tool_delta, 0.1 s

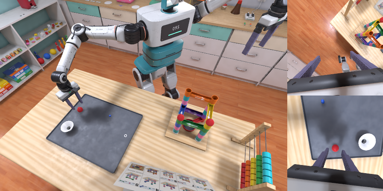R -468 818 577, 0 100 0, -58 0 -81, 54. L 568 460 675, 0 100 0, -86 0 -50, 128. Base. Camera 899, -1 78 62, 100 2 0

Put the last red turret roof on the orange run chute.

R500501516500500500500 L500500500 B500500500
